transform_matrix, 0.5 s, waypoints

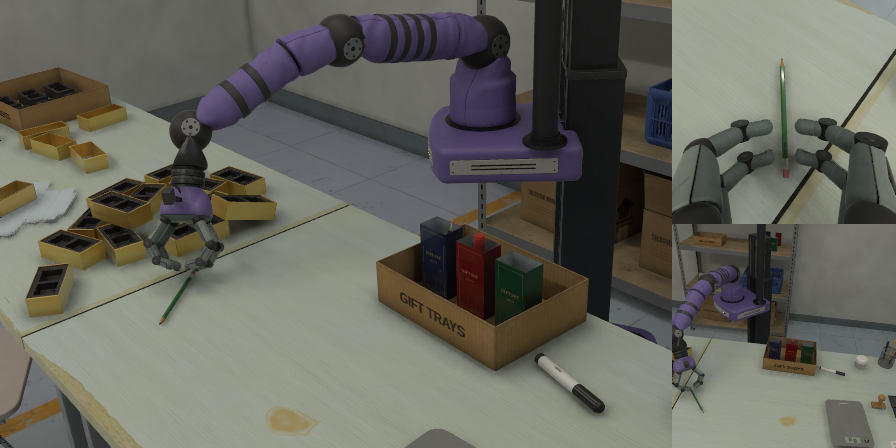R 597 564 32, 4 54 -84, 100 -7 0, 21, tips 18 -18 131, 18 19 131, -18 19 131, -18 -19 131. Camera 113 1872 763, 14 -89 -44, -99 -12 -8
matrix: 0.061 0.997 0.040 0.597 0.836 -0.073 0.544 0.564 0.545 0.000 -0.838 0.032; gripper: 0.021; thumb: 0.018 -0.018 0.131; index: 0.018 0.019 0.131; middle: -0.018 0.019 0.131; ring: -0.018 -0.019 0.131

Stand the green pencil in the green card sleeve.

matrix: 0.069 0.997 0.045 0.597 0.836 -0.082 0.543 0.566 0.545 0.000 -0.838 0.008; gripper: 0.020; thumb: 0.018 -0.019 0.131; middle: -0.018 0.018 0.131
